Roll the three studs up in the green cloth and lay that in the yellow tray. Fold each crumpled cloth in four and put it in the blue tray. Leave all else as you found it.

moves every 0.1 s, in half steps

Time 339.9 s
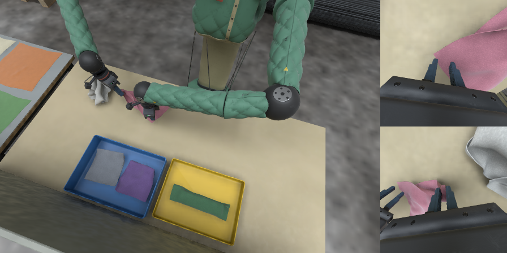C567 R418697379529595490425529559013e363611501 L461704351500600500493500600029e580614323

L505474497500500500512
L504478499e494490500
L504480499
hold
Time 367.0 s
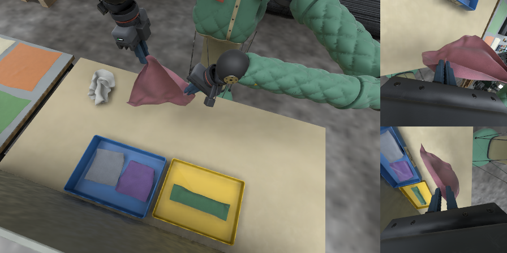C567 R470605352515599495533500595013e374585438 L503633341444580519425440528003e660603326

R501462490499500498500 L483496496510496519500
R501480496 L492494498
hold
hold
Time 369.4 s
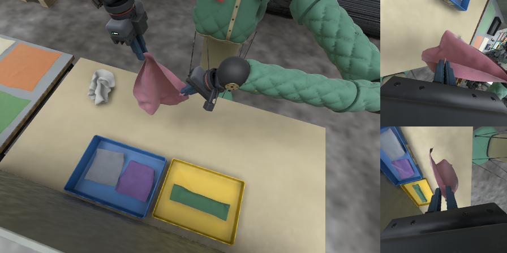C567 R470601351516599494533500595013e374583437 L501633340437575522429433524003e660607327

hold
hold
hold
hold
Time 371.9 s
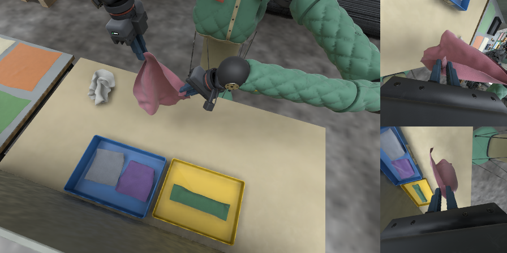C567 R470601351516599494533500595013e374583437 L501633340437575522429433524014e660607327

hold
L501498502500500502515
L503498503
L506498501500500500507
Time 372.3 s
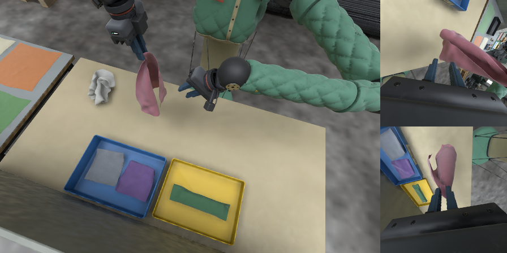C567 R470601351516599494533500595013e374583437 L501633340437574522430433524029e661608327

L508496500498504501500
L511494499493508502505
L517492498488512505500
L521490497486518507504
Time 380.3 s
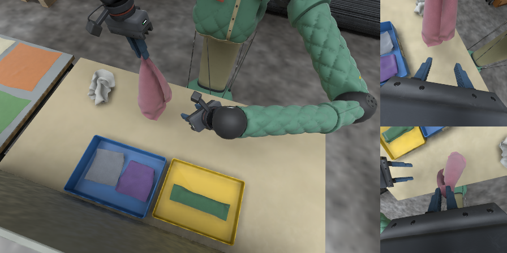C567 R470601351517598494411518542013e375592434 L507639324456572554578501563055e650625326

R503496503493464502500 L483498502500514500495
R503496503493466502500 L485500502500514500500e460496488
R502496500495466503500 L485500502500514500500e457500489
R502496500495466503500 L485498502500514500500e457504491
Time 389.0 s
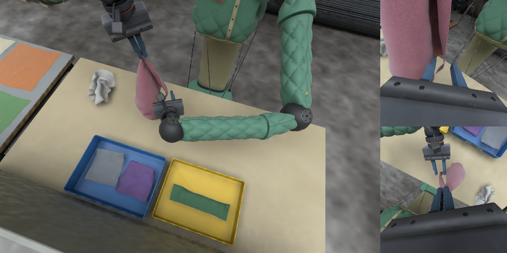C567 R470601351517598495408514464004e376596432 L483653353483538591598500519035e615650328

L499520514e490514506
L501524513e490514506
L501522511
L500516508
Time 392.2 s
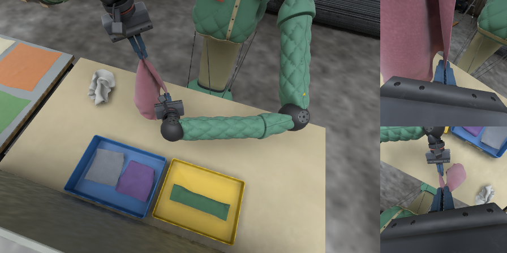C567 R470601351517598494407514465004e376596431 L483661356482539590598500520002e617654330

R504496501500506500500 L520490486489486495500
R504498499502508500500 L522490487489484495500
R502498499502510500500 L522488485487482495500e537476493
R502498499502510500500e500500498 L523490483487480495500e539472493
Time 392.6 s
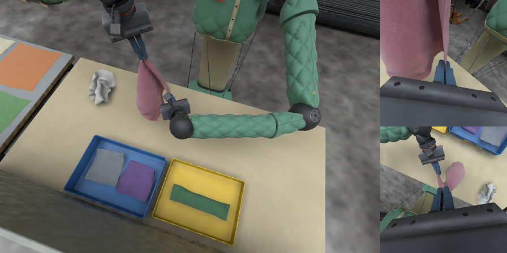C567 R470601350516598494406514470004e376596431 L487660353473547584595498532002e625649328

R500496500502510499500 L523488483487478495500
R500496500500510498500 L525488482487476495500
R502498499500512500500 L528486478487476495500
R503498497502512500500 L528484478489476495500
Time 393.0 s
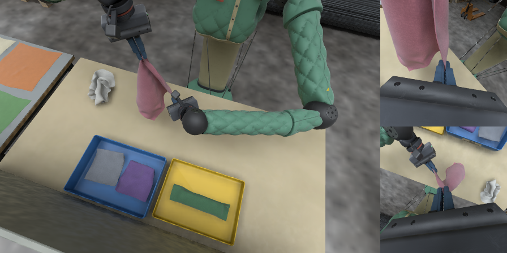C567 R470601350517598494404515478004e376595432 L492658349461556573588498548002e637643328

R503496497502512499500 L528484478489476495500
R500496498502512499500 L528486478489476495500
R500498498502512500500 L526486480491478496500
R501498496502510500500 L526484480491480496500e535472501
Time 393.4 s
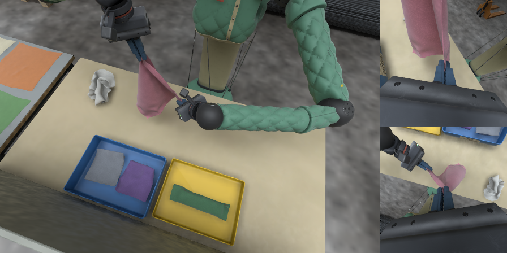C567 R469601349517598494402516487004e376595432 L497655344452563561578499562002e647638329

R501498494502510500500 L528482478489480493500
R501500494500512500500 L529482476488480489500
R500502494500512500500 L527480474487480486500
R498504491502512499500 L528478472486480482500
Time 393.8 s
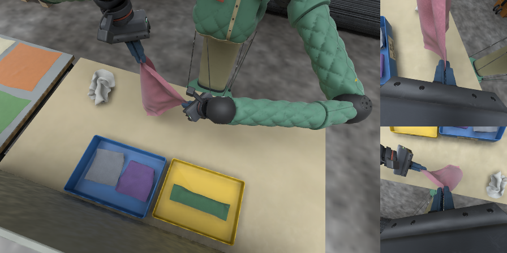C567 R469602347516598494401516496004e376595431 L503652338449571548568500574002e655629328

R499506489502512499500 L528476472485480480500
R497508489502512500500 L528478472483482479500
R497508487502512500500 L530476471483482477500
R497510487502512500500 L528476472483482477500
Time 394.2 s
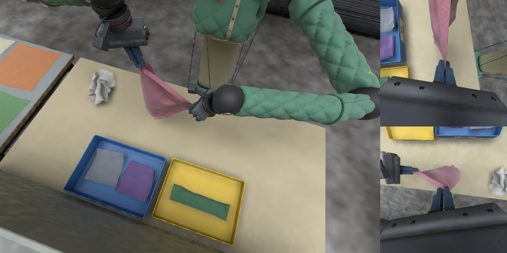C567 R468604344516598494402517505004e377596430 L508647331455583532556499583002e658618327

R497512487502512499500 L526474471483484477500e490446489
R495512486502512499500 L526476471486486476500
R495514486500512500500 L523476473487486476500
R496518484500512500500 L521476474488488474500
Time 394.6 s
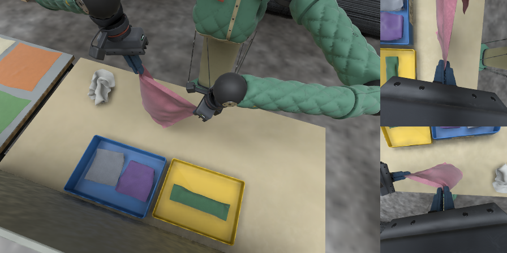C567 R467608341517598494403517514005e377597430 L513642325467593517546500589002e656606325

R496524483502512500500e505510489 L521476472488488472500
R496532483502512500500 L521476472489490470500
R494540482502512500500 L522474470486490466500e452446486
R494542482500512498500 L519472472484490465500e450444485
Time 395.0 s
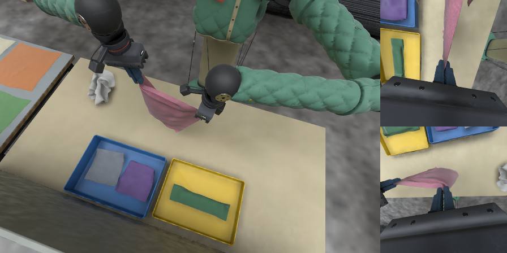C567 R466615336516599495404517523005e377600429 L518638318488599507539498592002e649596323

R494542482500512498500 L517474473486492467500e452456488
R496540484502510500500 L516478477487494470500e453460490
R497538487502508500500 L517486482488494474500
R499522489500506500490 L512484485492494482500
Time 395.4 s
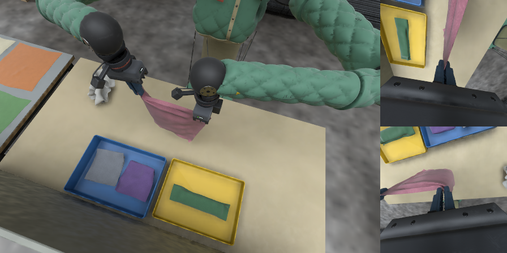C567 R464625332517598495407518531006e377604429 L521634313510599497534500594002e641586321

R501510496 L508488494496498491500
hold
hold
hold
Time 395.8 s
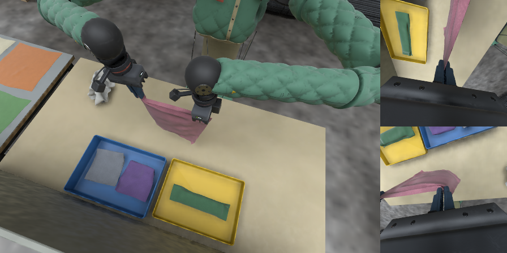C567 R464627331517598494407519532005e377604429 L521633312515599495533500594002e639584321

hold
hold
hold
hold
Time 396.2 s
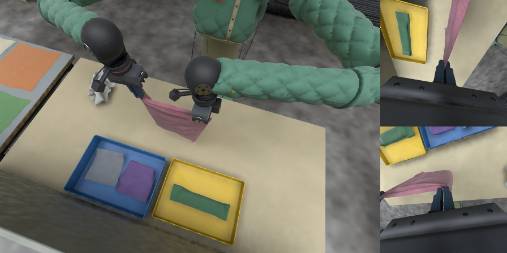C567 R464627332518598494407519532005e377605429 L521633312515599495533500594002e639584321

hold
hold
hold
hold
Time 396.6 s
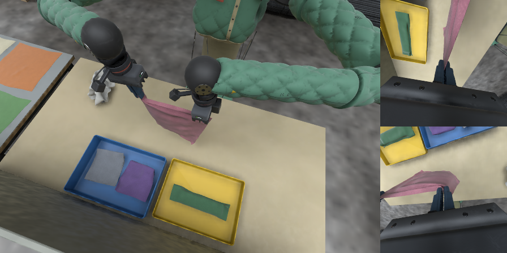C567 R464627332518598494407519532005e377605429 L521633312515599495533500594002e639584321

hold
hold
hold
hold
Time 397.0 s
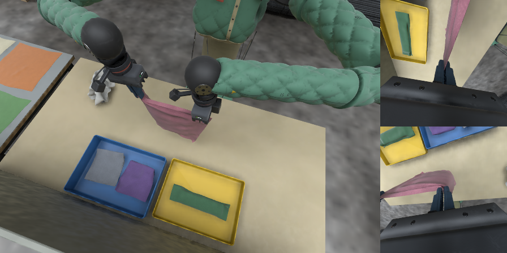C567 R464627332518598494407519532005e377605429 L521633312515599495533500594002e639584321

hold
hold
hold
hold
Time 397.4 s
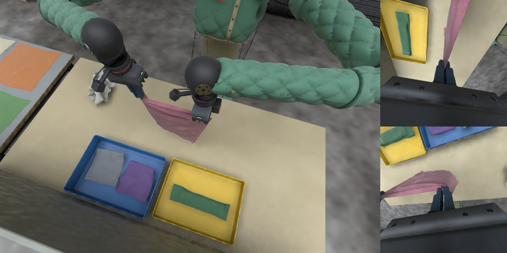C567 R464627332518598494407519532005e377605429 L521633312515599495533500594002e639584321

hold
hold
hold
hold
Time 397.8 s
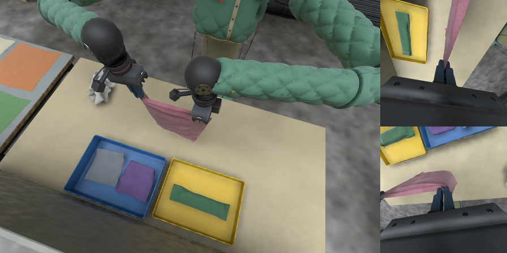C567 R464627332518598494407519532005e377605429 L521633312515599495533500594002e639584321

hold
hold
hold
hold
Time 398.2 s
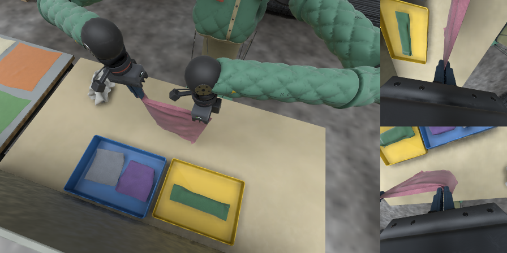C567 R464627332518598494407519532005e377605429 L521633312515599495533500594002e639584321

R500500502499492504500 L504500499
R502506500499482506500
R502510500499476506500 L504500499
R502512500496472507500 L504502499
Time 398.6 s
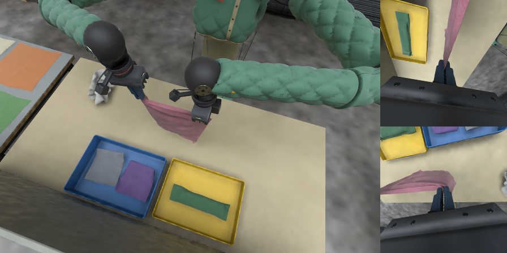C567 R464628331516599495404517521005e378605428 L521633312515599495533500594002e639584321

R502514499496468507500 L504502499
R504516499496464507500 L505502497
R504518499498464508500 L505502497
R502518499498464508500 L502502499
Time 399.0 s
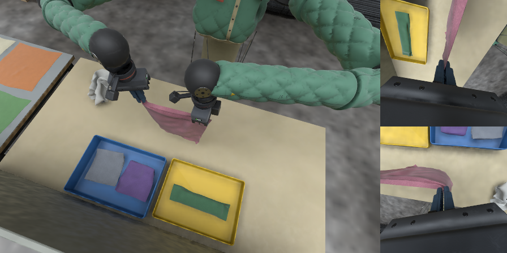C567 R465632330514599495401514497005e379607427 L521634311515599495533500594002e639585321

R502516500498466508500 L502502499
R502512500498470508500e508500485 L504502499
R502510500499476506500 L504500499
R502506500499482504500 L504498499
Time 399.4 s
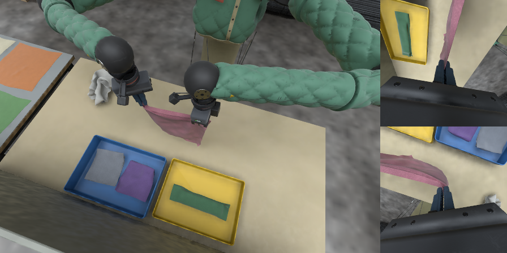C567 R465636330511599496404510475004e379608426 L521635311515599495533500594002e639585321

R501502502499490504500
hold
L504498501
hold
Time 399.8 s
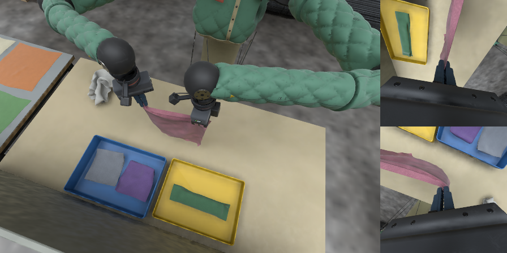C567 R465637330511599496405509471004e379608426 L521635310515599495533500594002e639585321

hold
hold
hold
hold
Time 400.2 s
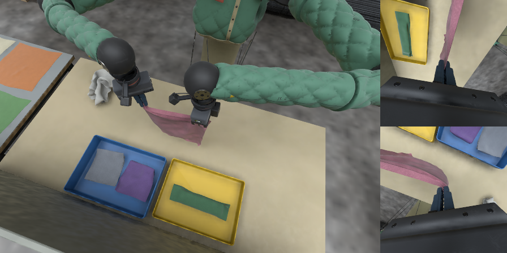C567 R465637329511599496405509471004e380608426 L521635310515599495533500594002e639585321

hold
hold
hold
R496500484 L498500485
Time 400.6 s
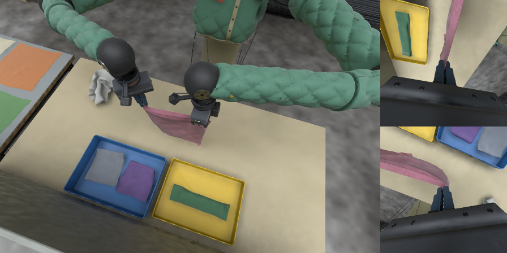C567 R465637329511599496405509471004e380608426 L521635310515599495533500594002e639585321

R492504467 L490504466
R490510456 L487510455
R493514455 L488514458e477512494
R494520467 L491522469e481514495
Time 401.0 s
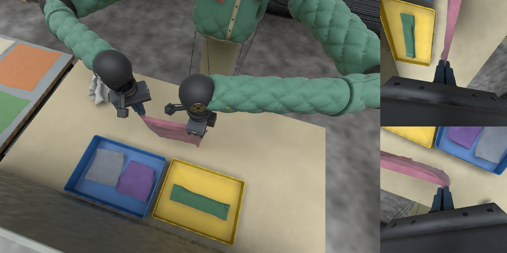C567 R464640321511599497405510471003e382609421 L517638302515599495533499594002e635587320

R496526483 L496528483e484520496
R500530498 L502532499e486524497
R504528509 L504530507
R510524527 L510526525
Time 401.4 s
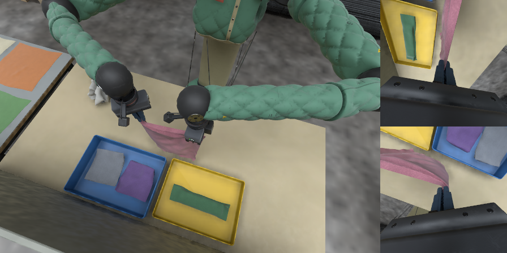C567 R463646319510599496405509471003e383612421 L517645300515599495533500594002e634589320

R516520541 L516520541
R517514546 L519514546
R515510545 L518512544
R516508543 L516510543
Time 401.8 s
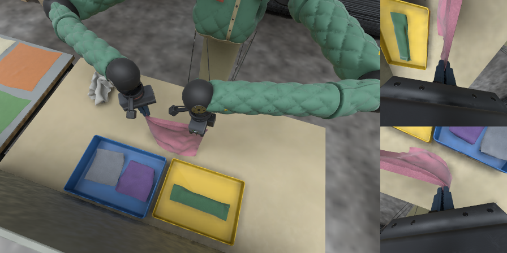C567 R466650328510599496405509471003e380614426 L520649309515599495533500594002e638592320

R516508543 L516508543
R516508543 L516508541
R515508545 L518510544e506510501
R515510545e495504511 L518512544e506508501
